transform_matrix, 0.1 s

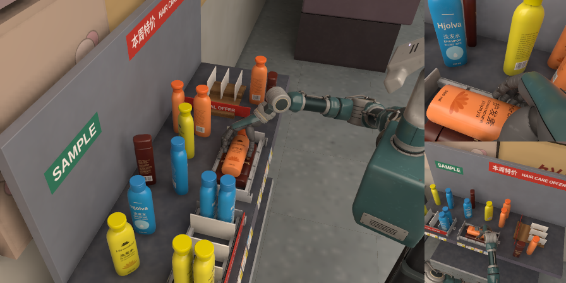R 531 -87 67, -15 48 -86, 95 30 0, 69, tips 15 6 125, 21 89 126, 4 90 125, -12 89 122, -28 91 109. Base. Camera 66 802 975, 41 -64 -65, -84 -55 1
matrix: -0.262 0.953 -0.152 0.531 0.821 0.303 0.484 -0.087 0.507 0.002 -0.862 0.067; gripper: 0.069; thumb: 0.015 0.006 0.125; index: 0.021 0.089 0.126; middle: 0.004 0.090 0.125; ring: -0.012 0.089 0.122; little: -0.028 0.091 0.109
base: 0.000 0.000 0.000

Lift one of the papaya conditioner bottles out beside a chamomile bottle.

matrix: -0.261 0.953 -0.153 0.532 0.821 0.303 0.483 -0.087 0.507 0.001 -0.862 0.066; gripper: 0.066; thumb: 0.015 0.008 0.124; index: 0.021 0.087 0.125; middle: 0.004 0.089 0.125; ring: -0.012 0.088 0.122; little: -0.028 0.091 0.108
